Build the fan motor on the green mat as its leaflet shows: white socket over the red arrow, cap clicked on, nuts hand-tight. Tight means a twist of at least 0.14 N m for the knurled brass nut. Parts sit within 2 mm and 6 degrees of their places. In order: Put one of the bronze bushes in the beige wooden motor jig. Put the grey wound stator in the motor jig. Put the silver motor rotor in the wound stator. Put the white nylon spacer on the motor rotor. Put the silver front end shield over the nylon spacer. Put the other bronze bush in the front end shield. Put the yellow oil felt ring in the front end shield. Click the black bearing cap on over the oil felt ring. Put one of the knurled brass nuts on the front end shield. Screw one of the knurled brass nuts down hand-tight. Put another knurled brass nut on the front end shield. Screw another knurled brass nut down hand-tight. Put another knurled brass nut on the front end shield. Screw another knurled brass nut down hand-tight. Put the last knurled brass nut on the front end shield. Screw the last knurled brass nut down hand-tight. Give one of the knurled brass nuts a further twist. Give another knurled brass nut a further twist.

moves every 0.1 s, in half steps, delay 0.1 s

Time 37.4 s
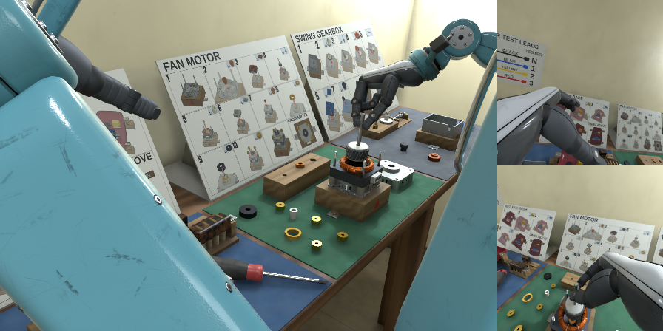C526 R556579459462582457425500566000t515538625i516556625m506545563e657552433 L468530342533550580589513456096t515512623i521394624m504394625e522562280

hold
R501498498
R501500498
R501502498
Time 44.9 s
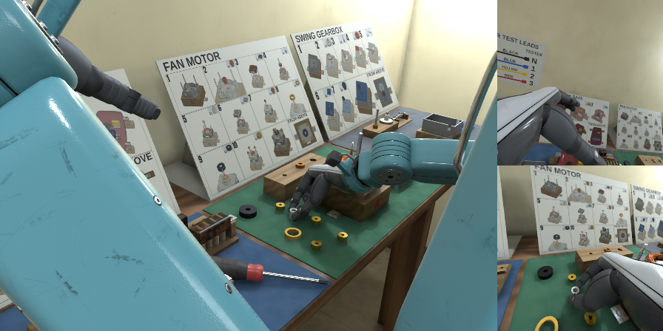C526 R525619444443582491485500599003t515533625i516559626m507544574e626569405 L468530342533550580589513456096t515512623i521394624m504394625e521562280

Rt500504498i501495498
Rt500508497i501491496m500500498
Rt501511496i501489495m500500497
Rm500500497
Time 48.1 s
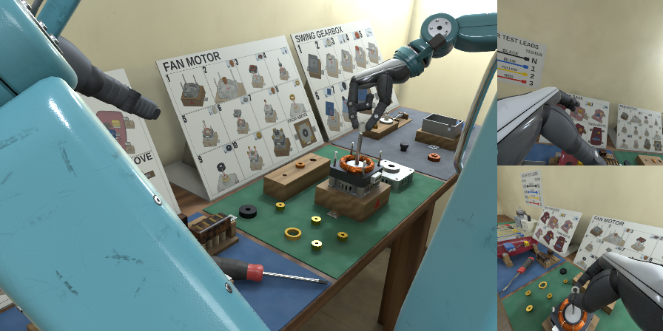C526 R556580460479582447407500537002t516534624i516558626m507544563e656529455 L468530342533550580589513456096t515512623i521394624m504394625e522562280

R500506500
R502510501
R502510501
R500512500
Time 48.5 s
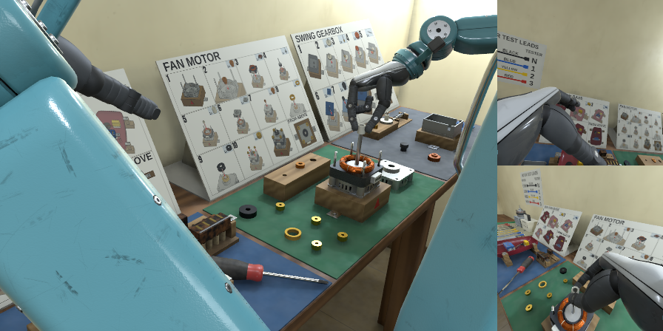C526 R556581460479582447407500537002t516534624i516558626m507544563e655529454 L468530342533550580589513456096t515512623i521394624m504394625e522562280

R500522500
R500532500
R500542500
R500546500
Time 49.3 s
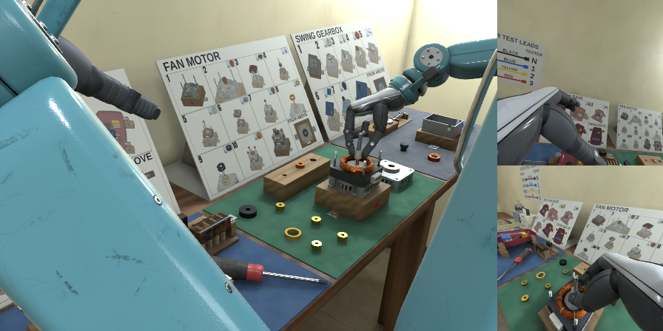C526 R556596460479582447407500537002t517534624i516558626m507545563e652537451 L468530342533550580589513456096t515512623i521394624m504394625e522562280

hold
hold
hold
Rt500505499i500495498
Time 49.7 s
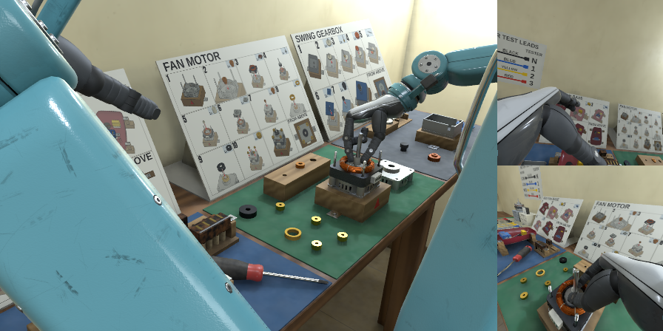C526 R556597460479582447407500537002t517534624i516558626m507545563e651537451 L468530342533550580589513456096t515512623i521394624m504394625e522562280

Rt500499500i500499500
Ri500501500
Rt500499500i500502500
Rt500498500i500502500
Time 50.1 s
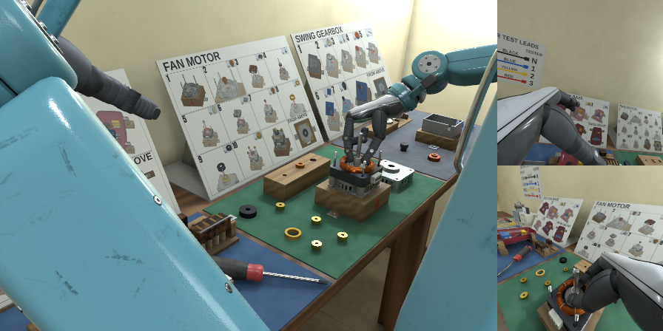C526 R556597460479582447407500537005t517532624i516560626m507545563e651537451 L468530342533550580589513456096t515512623i521394624m504394625e522562280

Rt500497500i500503500
Rt500495500i500506500m500499504
Rt499497500i499505500
Rm500499508
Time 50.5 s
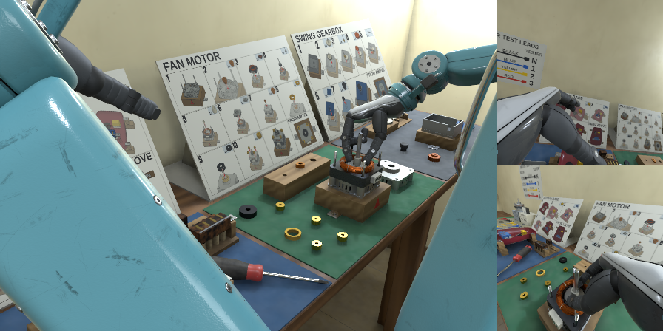C526 R556597460479582447407500537012t516528624i516565626m507544566e651537451 L468530342533550580589513456096t515512623i521394624m504394625e522562280

Rm499500505
Rt499500500
R500502500m500500502
Ri499500499m500500502
Rm500500502
Rm500500502
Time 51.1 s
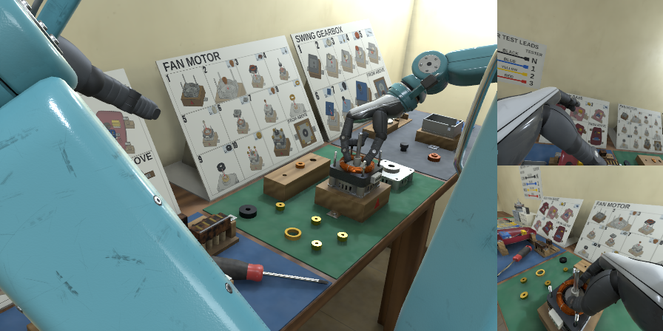C526 R556597460479582447407500537011t516528624i515565625m506544572e651537451 L468530342533550580589513456096t515512623i521394624m504394625e522562280

R500492500t499499500i500501500m500500502
R500478500m500500502
R500466500
R500464500
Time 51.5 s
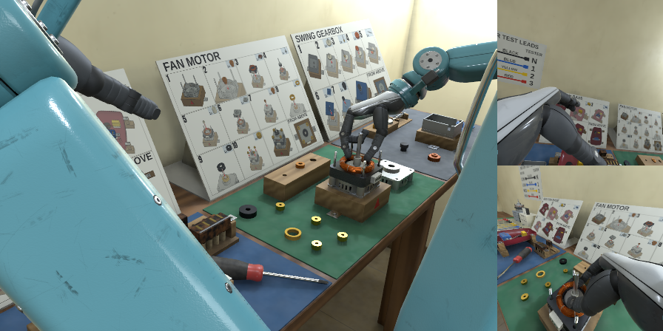C526 R556594460479582447407500537012t515528624i515566625m506544574e653535452 L468530342533550580589513456096t515512623i521394624m504394625e522562280

R500472500
hold
hold
hold
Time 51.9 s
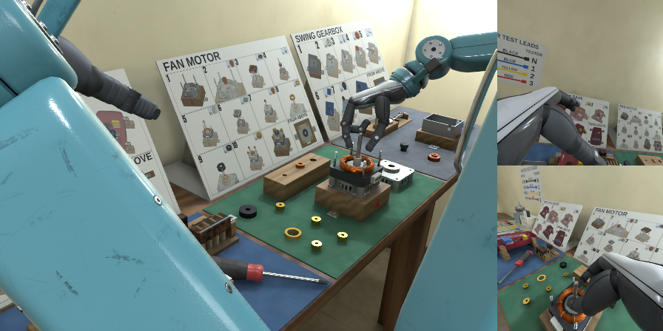C526 R556590460479582447407500537013t515527624i515567625m506544574e654534452 L468530342533550580589513456096t515512623i521394624m504394625e522562280

Rt500499500i500502501
R500500500t500491502i499511503
Rt500477502i499522502
Rt500468500i500532499
Rt501470497i501528496
Rt500480496
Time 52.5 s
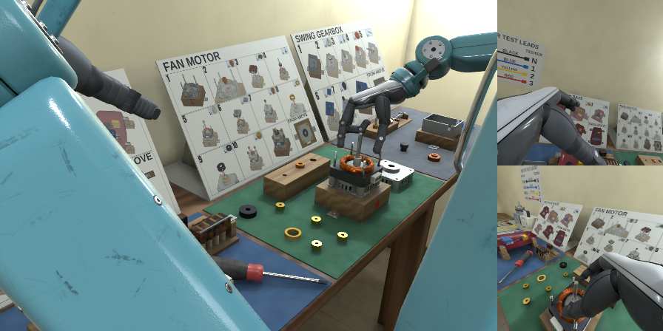C526 R556590460479582447407500537059t515497625i515599626m506544574e653534452 L468530342533550580589513456096t515512623i521394624m504394625e522562280

hold
Rt500496499
hold
hold
R519502519503506499500t500510502i500494501
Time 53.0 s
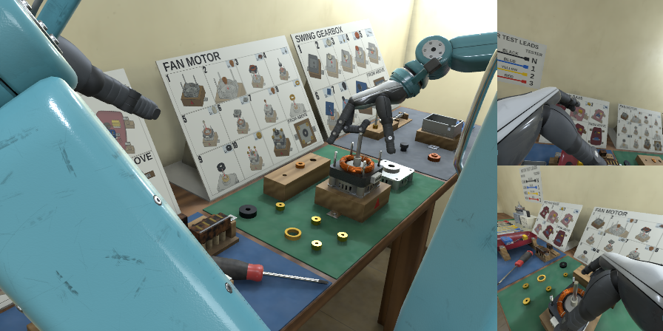C526 R556590460479582447407500537071t515488623i515603625m506544574e653534452 L468530342533550580589513456096t515512623i521394624m504394625e522562280

R540506540506514497500t500512502i500488501e530474503
R562510558512522495500t500512501i500489500
R576514570515528492500t500509498i500494498
R583518577515530490500t500509492i500493490
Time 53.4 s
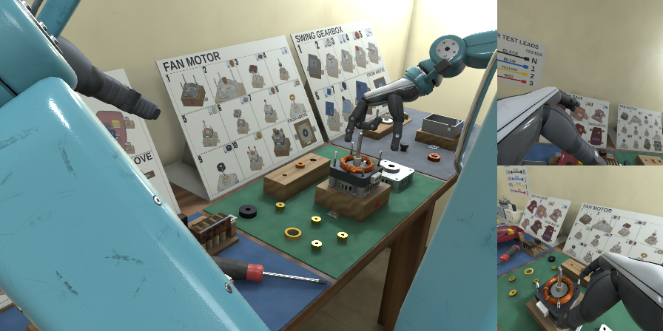C526 R568592472475587457413500550050t515502624i515590625m506544574e662527452 L468530342533550580589513456096t515512623i521394624m504394625e522562280

R583522579515530490500t500511486i500489483
R575532572514528491500t501511484i501490484
R560544557512526491500t500505498i500499499m500500499
R533556531507518492500t500502496i500500498m499500500
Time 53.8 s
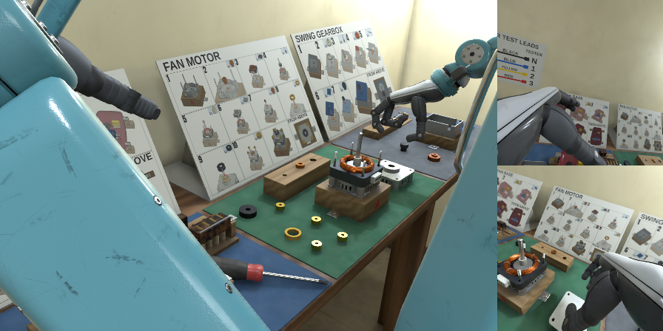C526 R584600488474592472427500568033t516514612i516580612m506544574e668522451 L468530342533550580589513456096t515512623i521394624m504394625e522562280

R510558507t499501499i500499499m499500500
R499550497503502499500t500504496i501495495m500500499
R497534496t500506498i501494498m501500497
R496518498t500498500i500501500m501500500
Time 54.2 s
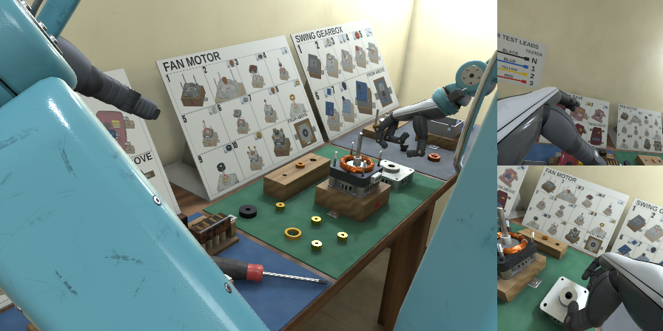C526 R584609488474593473428500570027t516518609i516575608m506544573e665529449 L468530342533550580589513456096t515512623i521394624m504394625e522562280

Rt500498498i499503499
Rm500500502
Ri500501499
hold
hold
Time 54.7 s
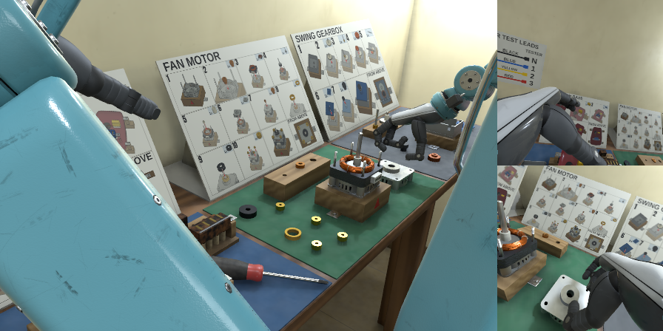C526 R584610488474593473428500570030t516516607i516578607m506544574e665529449 L468530342533550580589513456096t515512623i521394624m504394625e522562280

R496514495
R493528492
R492532489
R493526492
R494520494
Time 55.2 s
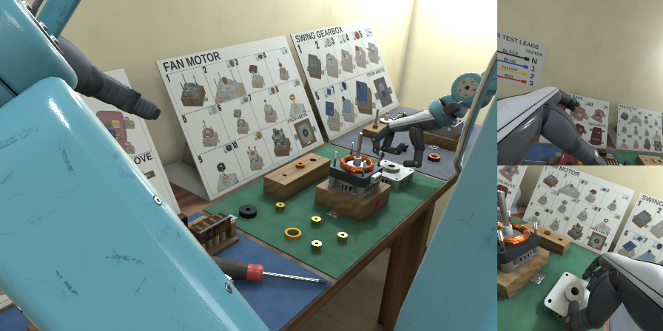C526 R582616486474593473428500570030t516516607i516578607m506544574e663533448 L468530342533550580589513456096t515512623i521394624m504394625e522562280

R496516495
hold
hold
Rt500502499i500497500
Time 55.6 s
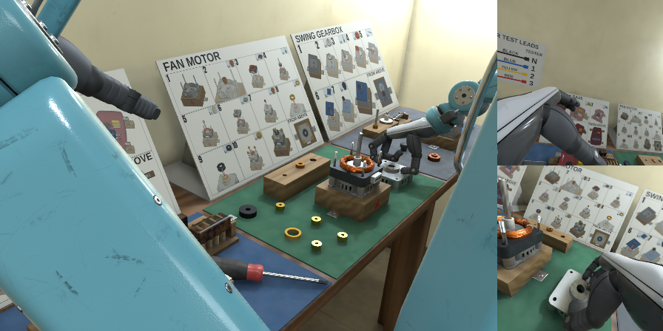C526 R582618486474593473428500570030t516516607i516578607m506544574e662535448 L468530342533550580589513456096t515512623i521394624m504394625e522562280

Rt501505499i501495500
hold
Rt501504500i501495500
Rt500503500i500495500
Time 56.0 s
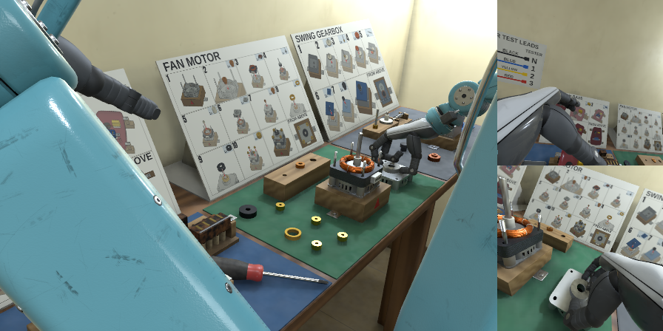C526 R582618486474593473428500570023t517521606i517573607m506544574e662535448 L468530342533550580589513456096t515512623i521394624m504394625e522562280

Ri500495500
Rt499500500i500499499
Rt500504499i501495498m500500498
Rt500508498i501491496m500500497
Rt501509498m500500497
Rt501511497i502489496m500500497
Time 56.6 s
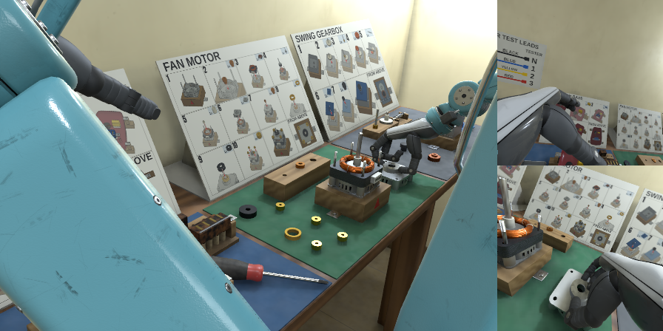C526 R582618486474593473428500570020t517522606i517570607m506544570e662535448 L468530342533550580589513456096t515512623i521394624m504394625e522562280

Rm500500497
Rm500500497
Rt501509498i502490497m500500497
Rt501505498i501493498m500500497
R500496500t500504499i500494499m500500497
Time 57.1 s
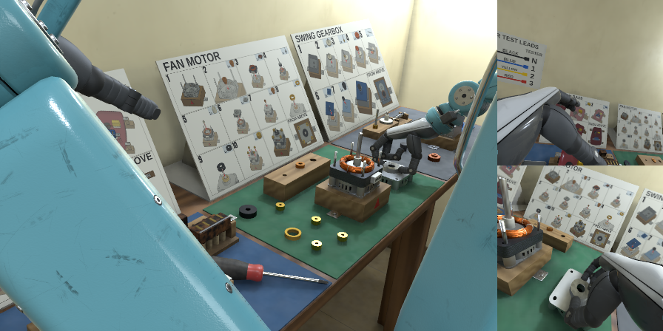C526 R582618486474593473428500570020t517522606i517570608m506544566e662535448 L468530342533550580589513456096t515512623i521394624m504394625e522562280

R500474500m500500497
R500446500
R499416502i501494498m500501498e527436521
R496398495t500506498i501493497
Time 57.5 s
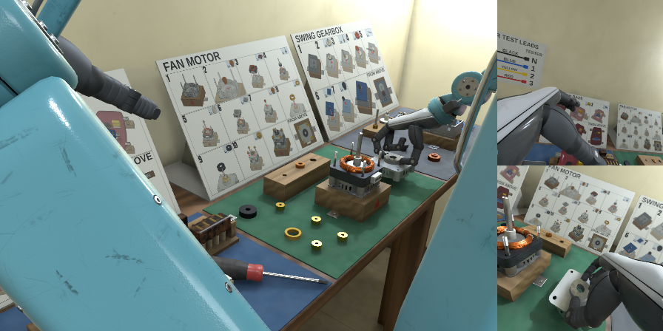C526 R582605486474593474428500570020t517522607i517570608m506544563e665527450 L468530342533550580589513456096t515512623i521394624m504394625e522562280

R477396476498498499500t500507498i501492497
R455404453t500508497i501491496
R441414441500496500500t501509497i502490496
R436424434t501510497i502489496
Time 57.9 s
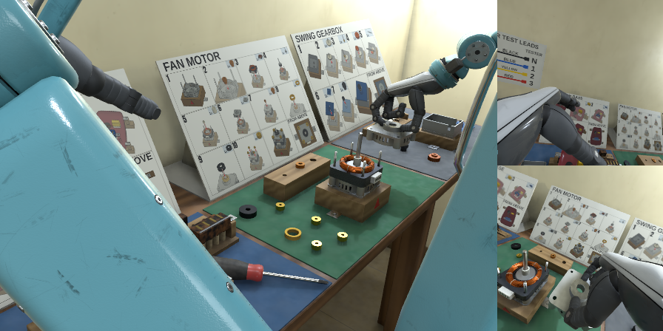C526 R574587478475593473427500568020t517522607i517570608m506545563e669518452 L468530342533550580589513456096t515512623i521394624m504394625e522562280

R431432431497496501500t501511496
R429440430
R434460433499496502500
R443484442
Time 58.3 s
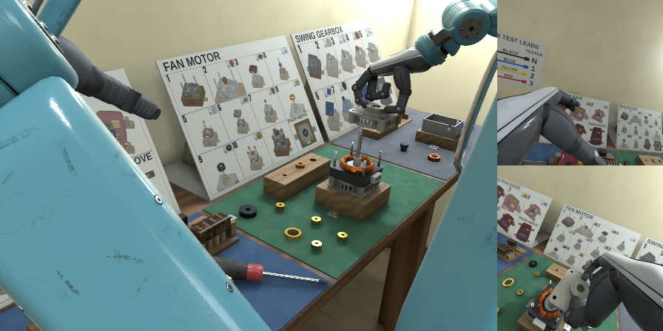C526 R560575463475593472425500567020t517522607i517570608m506545563e663524454 L468530342533550580589513456096t515512623i521394624m504394625e522562280

R464518465
R489544487
R501546498
R503534499
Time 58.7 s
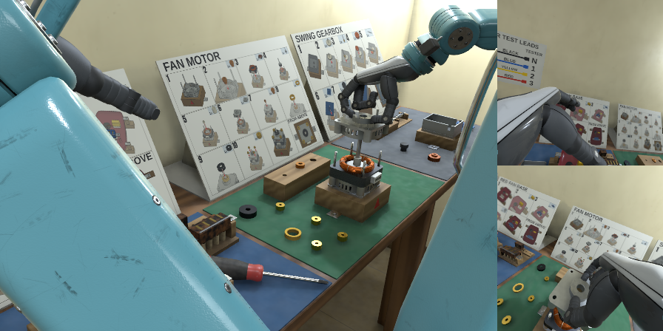C526 R555582458475593472425500566020t517522607i517570608m506545563e659530452 L468530342533550580589513456096t515512623i521394624m504394625e522562280

R500518500
hold
hold
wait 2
R500508500501498498500
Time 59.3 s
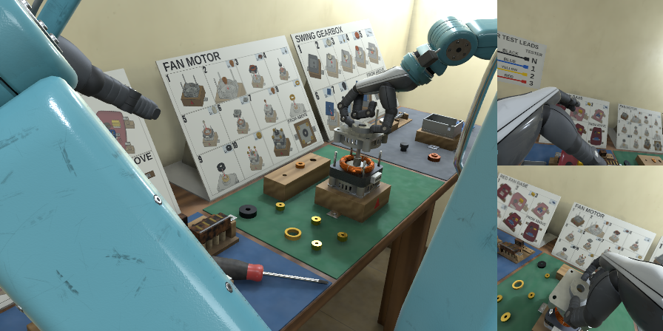C526 R555583458475593472425500566020t517522607i517570608m506545563e659531451 L468530342533550580589513456096t515512623i521394624m504394625e522562280

R499518502501496498500
R499522502500496500500
R499518502500496500500
R500514500
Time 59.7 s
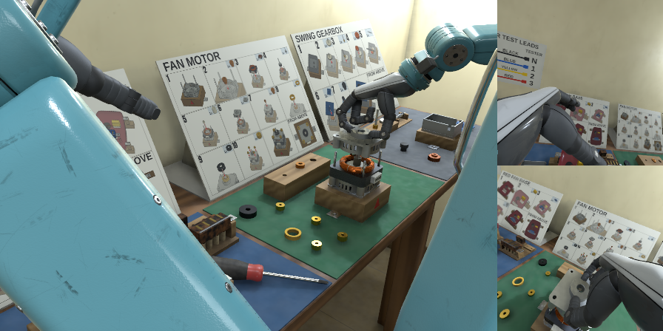C526 R555588459477593471423500564020t517522607i517570608m506545563e658533451 L468530342533550580589513456096t515512623i521394624m504394625e522562280

R498510499
R500510500
R500512500
R500516500
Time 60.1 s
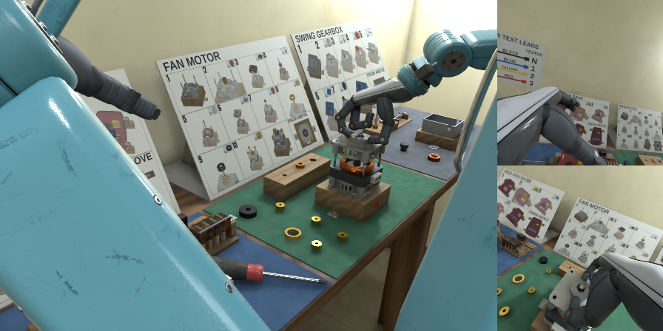C526 R555590458477593471423500564020t517522607i517570608m506545563e657534451 L468530342533550580589513456096t515512623i521394624m504394625e522562280

R500520500
R500522500
R500524500
R500520500
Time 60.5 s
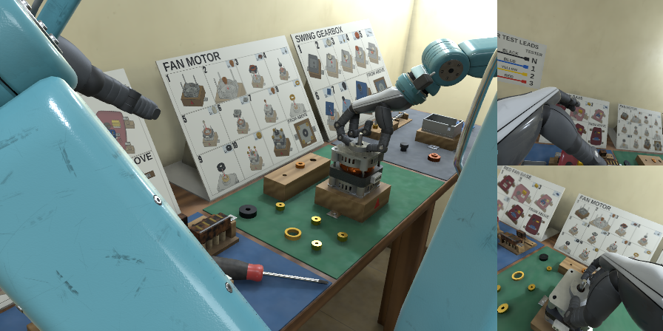C526 R555595458477593471423500564020t517522607i517570608m506545563e656536449 L468530342533550580589513456096t515512623i521394624m504394625e522562280

R500514500
hold
hold
hold
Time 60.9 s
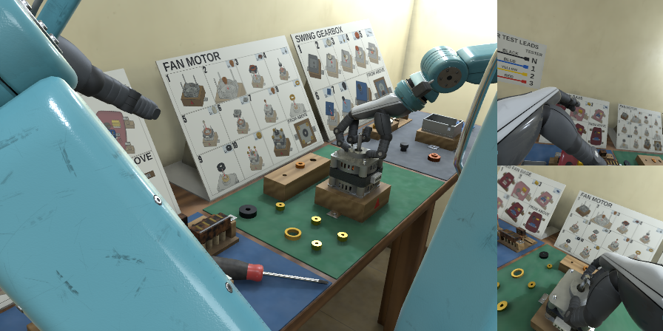C526 R555597458477593471423500564020t517522607i517570608m506545563e656537449 L468530342533550580589513456096t515512623i521394624m504394625e522562280

Rt500505499i501494498
Rt500500501i500499500
Rt500499500i500501500
Rt500498500i500502500
Rt500497500i500502500
Rt499497500i500503500
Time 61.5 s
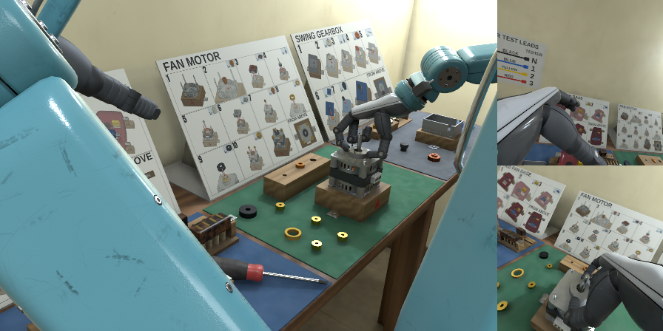C526 R555596458477593471423500564024t517520607i517572608m506545563e656537449 L468530342533550580589513456096t515512623i521394624m504394625e522562280

Rt499496500i499505500m500499504
Rt499498499i499504499m500498507
Rm500498508
Rm500500506
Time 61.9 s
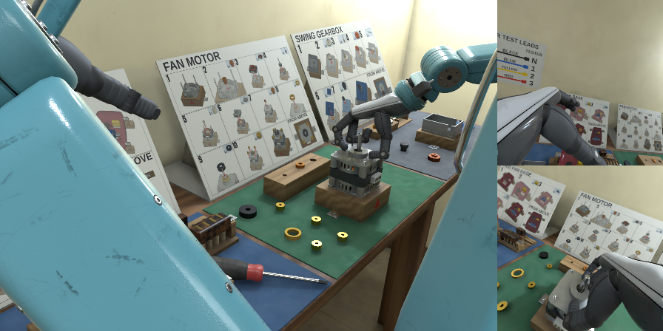C526 R555596458477593471423500564028t516517607i516577608m506543569e656537449 L468530342533550580589513456096t515512623i521394624m504394625e522562280

Rm500501504
Rm500501503
hold
hold
R500476500t501505500i501495500
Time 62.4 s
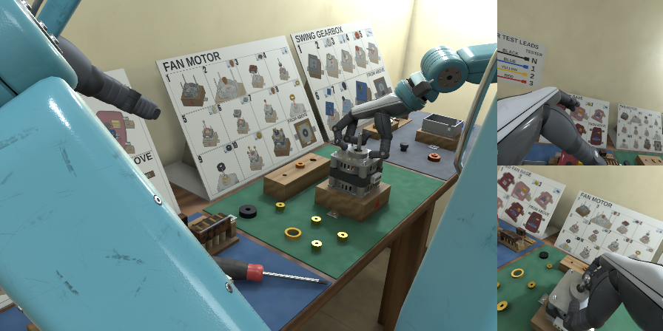C526 R555596458477593471423500564028t516517607i516577607m506544574e656537449 L468530342533550580589513456096t515512623i521394624m504394625e522562280

R499448502
R490430515499508502500i500495500
R474432531496516503500t500503500i500495500
R453462557495524504500
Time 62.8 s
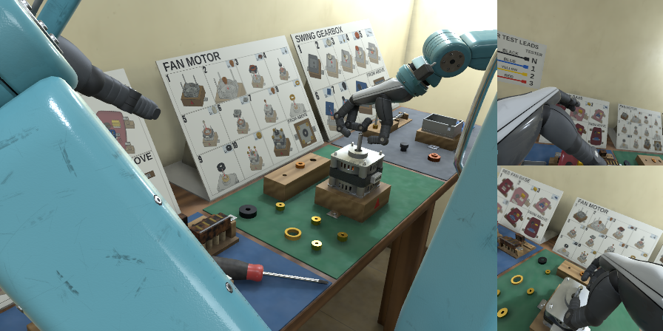C526 R552584462474592472427500568020t517522607i517571607m506544574e656533452 L468530342533550580589513456096t515512623i521394624m504394625e522562280

R436502577494530506500
R430530583494534506500t500502500i500499500e422540497
R434544576496534507500t500500499i500498500e421540491
R452562551499528506500t500503499i501495499m500500498
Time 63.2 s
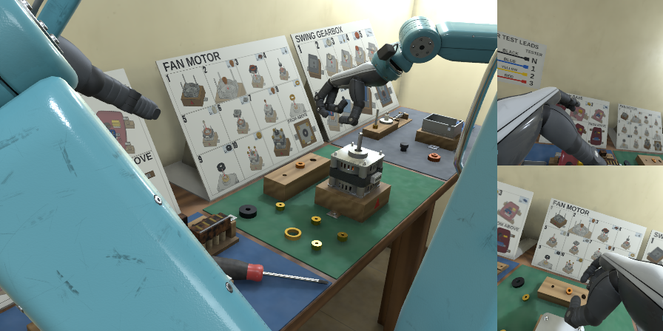C526 R538587478464590475444501583017t517524606i517568608m506544574e640541451 L468530342533550580589513456096t515512623i521394624m504394625e522562280

R471576525500520504500t501500500i500499500m499500500
R485574508t500501500i500502500m500500501
R491564500
R495550497
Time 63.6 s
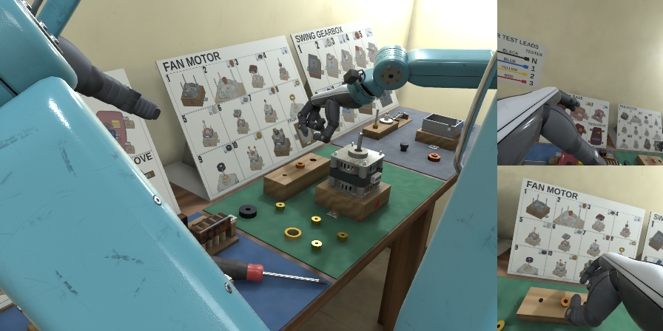C526 R534600481460589478452500588016t517525606i517568607m506544574e633547447 L468530342533550580589513456096t515512623i521394624m504394625e521562280

R497534496
R501516498
R501506498
hold
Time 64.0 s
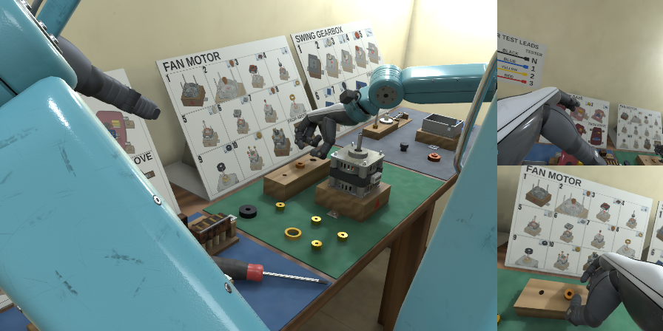C526 R533606481460589478452500588016t517525606i517569607m506544575e632549445 L468530342533550580589513456096t515512623i521394624m504394625e521562280

hold
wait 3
R493514496502502501500
R488526493505504503500
R486530492505504503500
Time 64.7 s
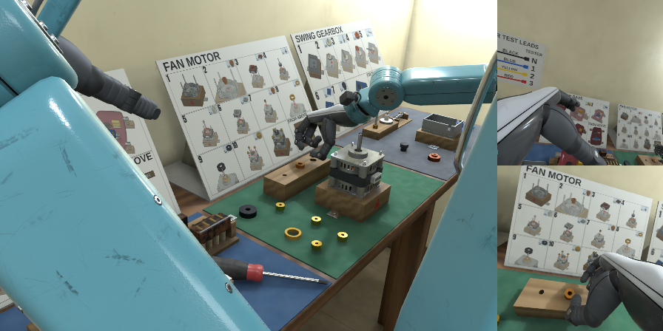C526 R532608480459589479453499588016t517525606i517569607m506544575e630551443 L468530342533550580589513456096t515512623i521394624m504394625e522562280

R488528493
R491522495
R495514497
R496506498
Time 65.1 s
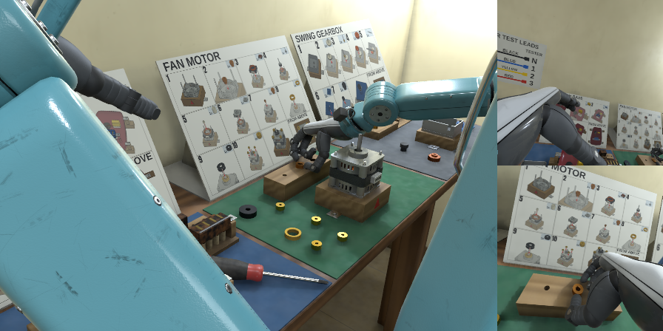C526 R530614479458589481454497589016t517525606i517569607m506544575e627553441 L468530342533550580589513456096t515512623i521394624m504394625e522562280

R498504499t500500501
hold
hold
Rt500502501i500498500
Rt500504501i500495500
